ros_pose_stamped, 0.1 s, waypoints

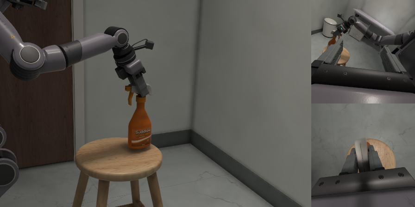R 578 -339 661, 46 7 -88, 12 -99 -1, 28. L 308 54 909, 23 -97 -7, -92 -24 31, 94. Camera -17 -1653 1097, 42 85 -32, 90 -43 4
right_pose: {position: {x: 0.5781, y: -0.3392, z: 0.6612}, orientation: {x: -0.969, y: -0.059, z: -0.241, w: 0.022}}
right_gripper: {position: 0.0283}
left_pose: {position: {x: 0.3084, y: 0.0543, z: 0.9094}, orientation: {x: 0.636, y: -0.361, z: 0.461, w: 0.502}}
left_gripper: {position: 0.0940}

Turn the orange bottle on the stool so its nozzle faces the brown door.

right_pose: {position: {x: 0.5708, y: -0.3415, z: 0.6635}, orientation: {x: -0.970, y: 0.007, z: -0.242, w: 0.006}}
right_gripper: {position: 0.0170}
left_pose: {position: {x: 0.3080, y: 0.0544, z: 0.9087}, orientation: {x: 0.636, y: -0.361, z: 0.462, w: 0.502}}
